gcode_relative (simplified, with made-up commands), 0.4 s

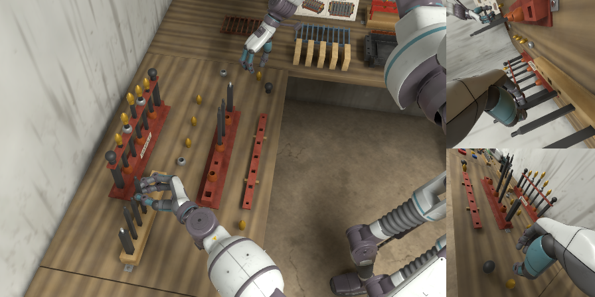R 409 -702 115, 0 0 -100, 93 38 0, 34, tips 21 31 153, 33 85 155, 9 85 155. L 861 -144 154, 93 -32 -19, 33 94 0, 7, tips 22 -42 153, 34 -70 155, 9 -69 155. Camera 724 554 1172, -9 -63 -77, -99 15 0

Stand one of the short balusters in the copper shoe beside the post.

T1 G91 G1 X-0.2 Y-0.1 Z0.0 A0.0 B0.0 C0.0 S33.9
T2 G91 G1 X-42.1 Y-52.2 Z40.4 A0.1 B0.4 C-0.4 S0.0
